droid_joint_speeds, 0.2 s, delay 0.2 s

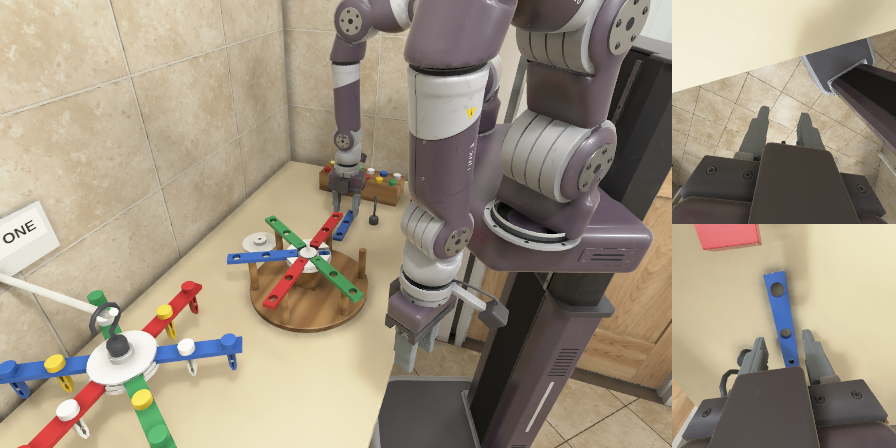R joints 26 39 50 94 -2 -3 -96, 311 -309 856, 0 0 -100, 95 -30 -1, 46. L joints 30 14 39 134 0 -7 -75, 221 281 986, -1 0 -100, -71 -70 1, 38. Torso joints 839. Base. Camera 337 657 1465, 0 -83 -56, -100 -1 1

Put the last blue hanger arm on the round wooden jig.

[0.00, 0.11, 0.01, -0.09, 0.01, -0.02, -0.01, 0.51, 0.00, 0.00, 0.00, 0.00, 0.00, 0.00, 0.00, 0.60, -0.001, 0.000, 0.000, 0.00]
